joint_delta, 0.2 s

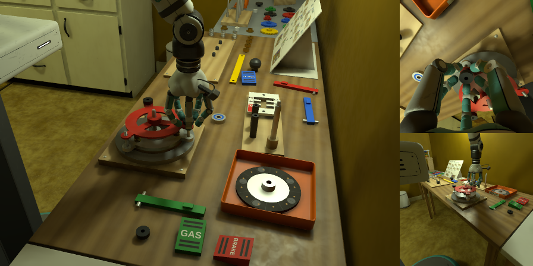R joints -17 39 106 0 34 -164, 555 151 106, 1 0 -100, -100 -1 -1, 36, tips 0 -26 147, 25 -8 147, 15 21 147, -15 21 146, -25 -8 147. Torso joints 754. Camera 787 -616 613, -21 80 -56, 96 27 2

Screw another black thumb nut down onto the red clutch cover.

R500500500500500455499t500500500i500500500m500500500r500500500l500501500
